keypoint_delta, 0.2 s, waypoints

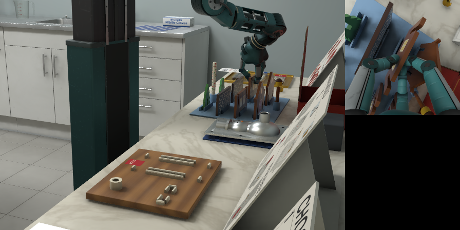R 314 344 1607, 16 91 39, 92 0 -38, 2, tips 0 -15 152, 6 3 151, -6 3 149. Base. Camera 1234, 1 29 96, 100 -2 0

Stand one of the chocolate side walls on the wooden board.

R500487500481499508519499492t500527482i472483475m523486481 B500500500
